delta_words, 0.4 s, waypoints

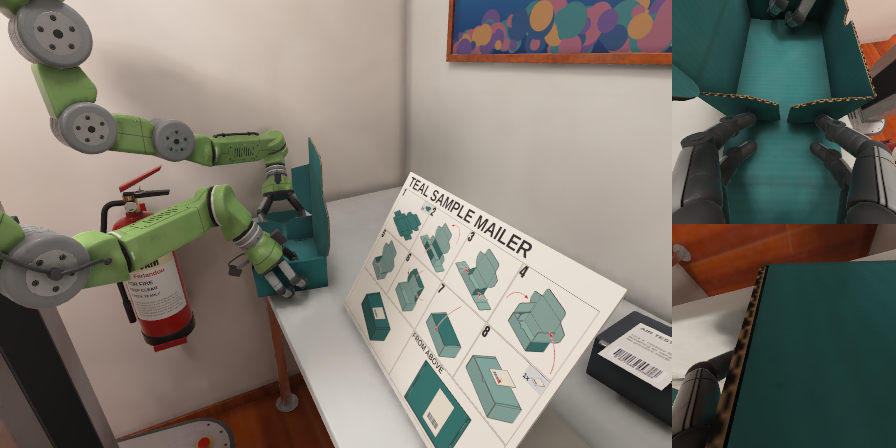R -111 477 724, 56 82 10, -18 0 98, 5, tips 18 -14 129, 18 7 126, -18 6 128, -18 -15 128. L -175 452 972, 11 77 -62, -98 0 -18, 66, tips 18 42 146, 18 -40 147, -18 -40 147, -18 40 147. Base. Camera 490, -3 42 91, 100 7 0

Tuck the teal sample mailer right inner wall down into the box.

R right 1 down 7 near 2 tipright 1 close 5t500515491i500485489m500479485r500520487 L right 5 down 1 near 19 tipnear 2 open 10t500504500i500494500m500494500r500506500 B500500500
